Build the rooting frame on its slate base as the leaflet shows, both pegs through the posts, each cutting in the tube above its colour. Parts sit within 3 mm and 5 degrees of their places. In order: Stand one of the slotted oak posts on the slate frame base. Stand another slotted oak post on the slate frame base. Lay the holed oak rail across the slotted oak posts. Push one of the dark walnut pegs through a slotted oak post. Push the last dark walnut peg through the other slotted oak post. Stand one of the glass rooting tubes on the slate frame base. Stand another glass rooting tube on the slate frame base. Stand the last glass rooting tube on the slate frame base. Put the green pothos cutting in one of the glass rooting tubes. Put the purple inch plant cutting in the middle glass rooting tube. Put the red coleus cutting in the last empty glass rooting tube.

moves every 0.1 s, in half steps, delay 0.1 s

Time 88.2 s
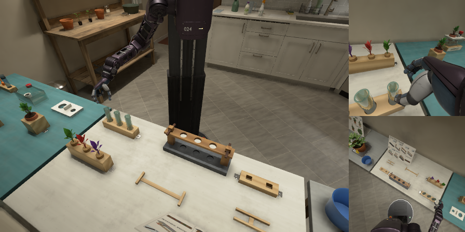C541 R402640439522584450409500459050t512508604i520570605m505570605r492534555l482533550e447594529

hold
hold
R505510490t501504500i499498500m500499500
R509522485t501509500i499496500m500497500r500500499
R509528481t500503500i500499500m500499500r501500500
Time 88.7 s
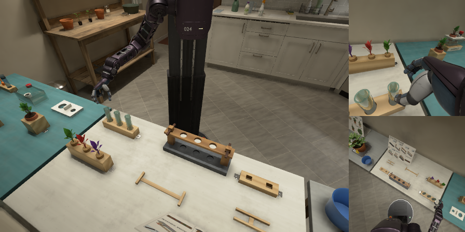C541 R402641438522584450409500459049t512508604i520570605m505570605r492534555l482533550e447595528

R510530479500500500500t500506500i500496500m500496500r500500499
R509528483t500501500i500499500m500499500r500500501
R509522487t500506500i500496500m500497500r499500499l500501499
R509518489t500499500i500499500m501500500r500500501l500500501
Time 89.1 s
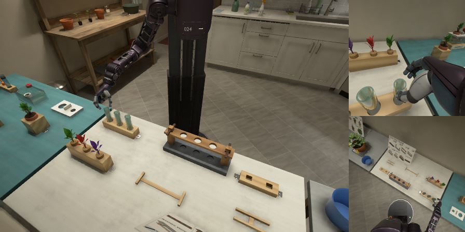C541 R404647434522584450409500459039t513515604i520566605m505567605r492534555l482532550e449599524

R507514490t500504500i500497500m500497500r500500499l500501500
R503508492t500499500m500497500r500500501l500500501
R502502496t500504500m500498500r500500499
Rt500499500i500501500r500500501
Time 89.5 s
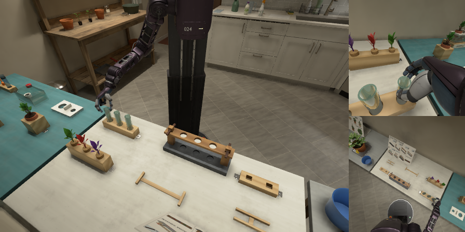C541 R405650433522584450409500459034t513517604i520563605m505564605r492534555l482533550e450601521

Ri500499500m500499500
hold
Ri500499500
Rt500504500i500496500m500495500
Ri500496500
Rt500504500i500496500m500495500
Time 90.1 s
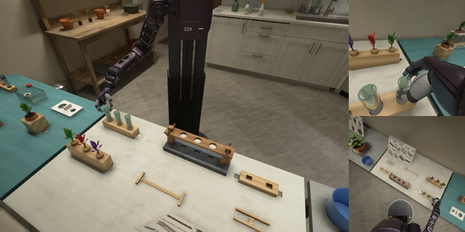C541 R405650433522584450409500459032t513517604i520562605m505561605r492534556l482533550e450601521

Rt500504500i500496500m500495500
Rt500499500i500496500m500501500
Ri500496500m500501500
Rt500503499i500500499m500498499
Rt500510498i500499499m500495498r500500498l500500499
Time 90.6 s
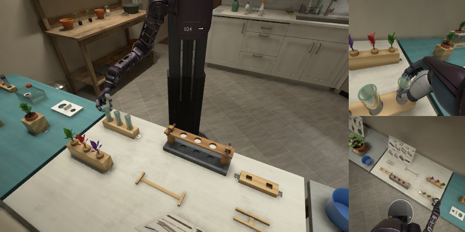C541 R405650433522584450409500459027t513518605i520556605m505559605r492534556l482533550e450601521

Rt501512498i500498499m500494498l500500498
Rt501510499i499496500m500495499r500500497l501500498
R502494498l501500498
R502484498t500509498i499496499r500500498l501500498
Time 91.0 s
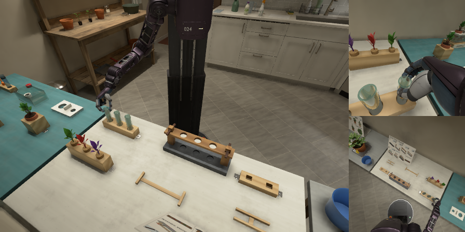C541 R405650433522584450409500459024t513521604i520557605m505558605r492534554l482533549e450601521

R502476500m500494498r500500498l500500498
R502470500i500496499r500500498l500500498
R502462498t501510498r500500498l500500498
R502452498t501512497i500495499m500493498r500500498
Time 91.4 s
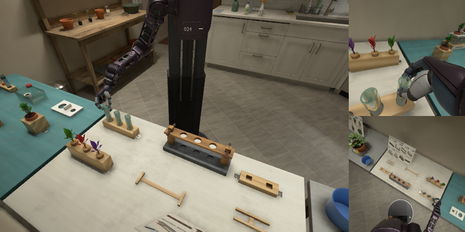C541 R405646433522584450409500459024t513521604i520556605m505558605r492533551l482533546e449600523

R502452498r500500498l500501498
R502462498r500501498
R502476498
Rl500501499
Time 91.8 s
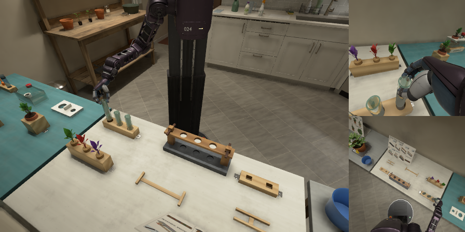C541 R405636433522584450409500459023t513521604i520556605m506558605r492534549l482534544e448598524

hold
Rr499501499
hold
R503498490
R502498474
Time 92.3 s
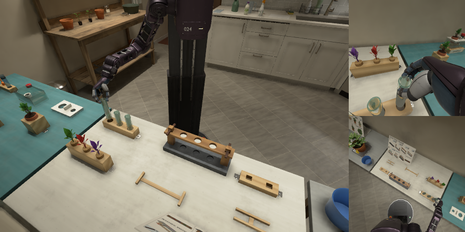C541 R405635433522584450409500459023t513521604i520556605m506558605r491535547l482535543e447598524

R506494452500498500500e481510464
R515488431500492500500
R534476422500486500500
R554460426500478502500
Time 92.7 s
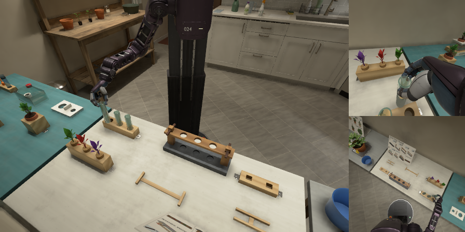C541 R407634421524584451410500456023t513521604i520556605m506558605r491535547l482535543e444600517

R567450433500472502500
R573448437502468500500
R573446439502468500500
R573446439500468500500
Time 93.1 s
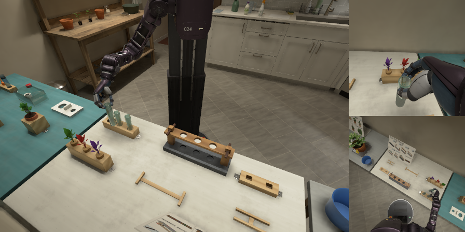C541 R421623407533584458422500438023t513521604i520556605m506558605r491535547l482535543e438600507

R575448439500468500500
R578448442500466500500
R580452446500466500500
R584456448500464500500
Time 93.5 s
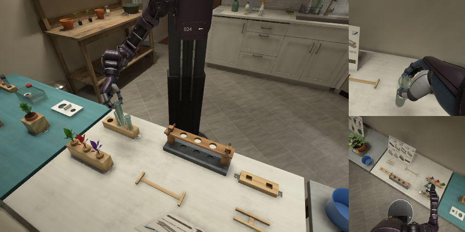C541 R438612394542585467439500421023t513521604i520556605m506558605r491535547l482535543e430598494

R590466454500462500500t502512497m499492497r500501499
R595478465498462500500
R598488473498462500500
R598498481500462500500
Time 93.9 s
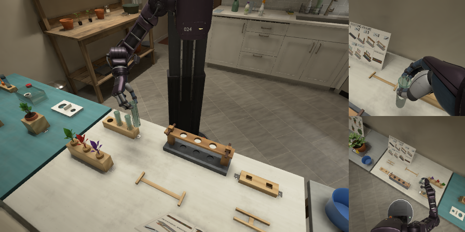C541 R458606386548585480463499407023t514521604i520556605m505557605r491536547l482535543e428595479

R601508491500462500500
R604516500500464498500
R604524504500464498500
R606528506498462500500
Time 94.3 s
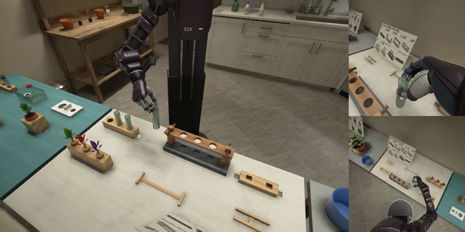C541 R479609385552585494490500401023t514521604i520556605m505557605r491536547l482535543e432597469

R602528507498464500500
R596526509500466500500
R578526508500472500500
R554526504500482500500
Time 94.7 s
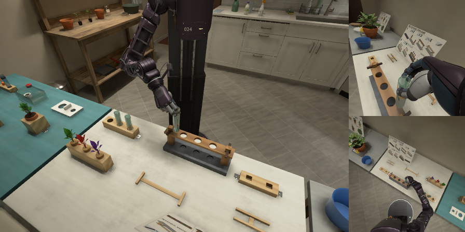C541 R500615387551586508516499401023t514521604i520556605m505557605r491536547l482535543e440600462

R532524504500490500500
R514522503t499512497m500493498
R504518502
R502508502
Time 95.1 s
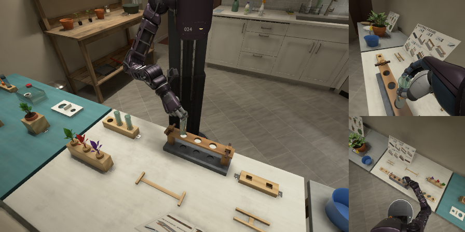C541 R506620387550586511523499403023t514521604i520556605m505557605r491536547l482535543e444601460

hold
hold
R502498500
R502502500
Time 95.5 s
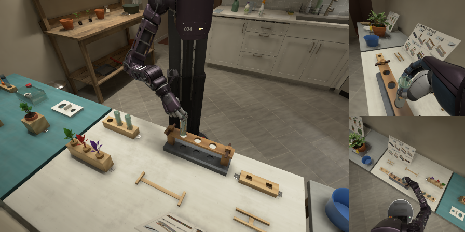C541 R506621387550586511522499403023t513521604i520556605m505557605r491536547l482535543e444602461

R506510502498498500500
R506516502
R504520500
R502528500
